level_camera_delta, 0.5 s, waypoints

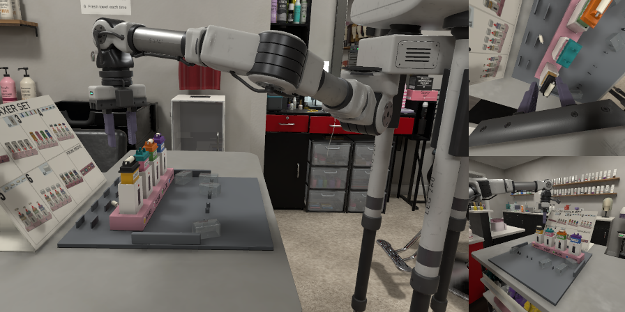R -247 182 785, 4 100 -3, 78 -1 63, 36. Base. Camera 379, 1 26 96, 100 -2 0

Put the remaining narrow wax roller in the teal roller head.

R475541536496400494500
